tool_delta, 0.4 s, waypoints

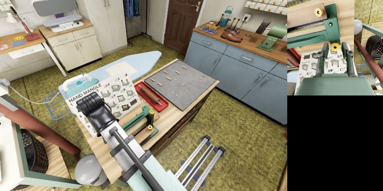R -181 559 236, 0 100 0, -86 0 -52, 39. Base. Head 50 50. Camera 778, 0 77 64, 100 0 0

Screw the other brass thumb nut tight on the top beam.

R500500500500500576482
